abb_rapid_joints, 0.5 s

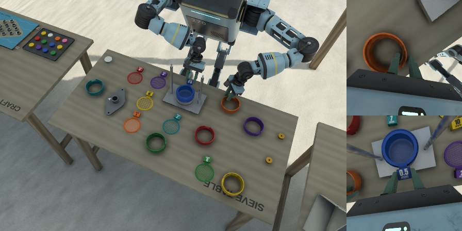R joints 132 4 -108 108 71 -77 108, 462 49 92, 43 1 -90, 0 -100 -1, 35. L joints 124 68 -111 126 79 -60 10, 435 272 36, 17 -20 -97, -77 -64 0, 24. Torso joints 368. Base. Camera 1358 346 1241, -48 -21 -85, -42 91 1
T_ROB_R: MoveAbsJ [131.6,3.5,-107.5,107.6,71.0,-76.8,108.3], vmax, fine, tool0;
T_ROB_R: g_MoveTo 34.9;
T_ROB_L: MoveAbsJ [123.9,68.2,-110.8,126.0,78.6,-60.5,9.6], vmax, fine, tool0;
T_ROB_L: g_MoveTo 24.1;
Set_torso [368.5];
Set_base [0.0,0.0,0.0];

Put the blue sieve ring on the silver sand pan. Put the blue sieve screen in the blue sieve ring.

T_ROB_R: MoveAbsJ [131.2,2.4,-109.4,108.3,67.7,-76.8,111.1], vmax, fine, tool0;
T_ROB_R: g_MoveTo 0.0;
T_ROB_L: MoveAbsJ [122.7,67.9,-111.4,125.5,77.0,-59.2,10.0], vmax, fine, tool0;
Set_torso [367.1];
